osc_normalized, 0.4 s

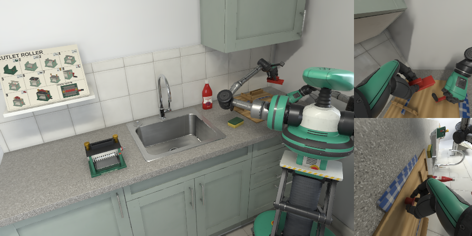R 556 217 943, 40 49 -77, -81 58 -6, 10, tips 17 29 124, 16 62 126, 7 45 63, -10 42 56, -22 42 51. L 499 306 1169, 38 -20 -90, -93 -4 -38, 8, tips 16 -34 124, 22 -56 126, 5 -57 125, -12 -45 119, -28 -52 110. Base. Camera -1304 28 1805, 76 46 -47, 48 -87 -7

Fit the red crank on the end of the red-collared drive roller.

[0.010, 0.014, -0.003, 0.139, 0.121, -0.360, 0.61, -0.006, -0.045, 0.001, -0.007, 0.052, 0.002, 0.000, -0.019, 0.025, 0.008, -0.021, 0.019, 0.004, -0.019, 0.020, 0.000, 0.000, 0.000, 0.000, 0.000, 0.000, 1.00, 0.000, 0.000, 0.000, 0.000, 0.000, 0.000, 0.000, 0.000, 0.000, 0.000, 0.000, 0.000, 0.000, 0.000, 0.000, 0.000, 0.000, 0.000]
